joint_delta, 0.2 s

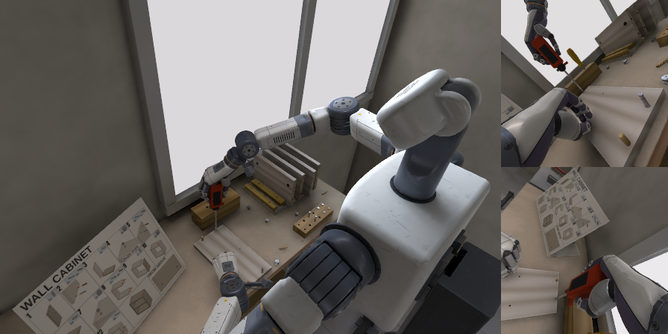R joints 83 21 -102 79 91 -36 -6, 602 33 198, 2 3 -100, 45 89 3, 36, tips 12 23 124, 22 73 125, 4 75 125, -12 69 121, -28 71 109. L joints 15 48 -68 108 -36 -28 82, 442 113 34, 37 -22 -90, -78 45 -43, 1, tips 15 -39 124, 24 -56 125, 6 -56 125, -10 -41 66, -21 -39 59. Torso joints 919. Base. Camera -71 545 1031, 54 -55 -64, -69 -73 4

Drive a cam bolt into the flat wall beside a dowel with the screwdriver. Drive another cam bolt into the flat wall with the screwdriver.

R489499527480552472402485t504532489i498481495m501486496r500500500l500500500 L496495501486494505503520t499520503m500500500r500500499l500500500 B500500500
